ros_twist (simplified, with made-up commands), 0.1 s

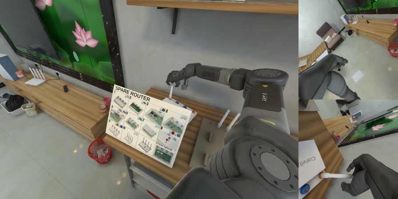R 499 -628 164, 24 -41 -88, 89 46 3, 19, tips 15 23 124, 15 71 125, 6 44 74, -10 41 66, -21 39 60. L 295 418 426, 0 0 -100, -98 -17 0, 96, tips 15 12 123, 21 -106 124, 4 -106 125, -13 -107 122, -28 -104 102. Base. Head -39 40. Camera 65 -54 639, 58 -48 -66, -63 -77 1

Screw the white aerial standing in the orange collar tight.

right_twist: {linear: {x: 0.003, y: 0.008, z: -0.017}, angular: {x: -0.55, y: -0.26, z: 0.01}}
right_gripper: {position: 0.019}
right_thumb: {thumb_x: 0.000, thumb_y: 0.000, thumb_z: 0.000}
right_index: {index_x: 0.000, index_y: 0.000, index_z: 0.000}
right_middle: {middle_x: 0.000, middle_y: 0.000, middle_z: 0.000}
right_ring: {ring_x: 0.000, ring_y: 0.000, ring_z: 0.000}
right_little: {little_x: 0.000, little_y: 0.000, little_z: 0.000}
left_twist: {linear: {x: 0.007, y: -0.001, z: -0.001}, angular: {x: 0.00, y: 0.00, z: 0.00}}
left_gripper: {position: 0.096}
left_thumb: {thumb_x: 0.000, thumb_y: 0.000, thumb_z: 0.000}
left_index: {index_x: 0.000, index_y: 0.000, index_z: 0.000}
left_middle: {middle_x: 0.000, middle_y: 0.000, middle_z: 0.000}
left_ring: {ring_x: 0.000, ring_y: 0.000, ring_z: 0.000}
left_little: {little_x: 0.000, little_y: 0.000, little_z: 0.000}
cmd_vel: {linear: {x: 0.000, y: 0.000}, angular: {z: 0.00}}
head: {pan: 0.00, tilt: 0.00}
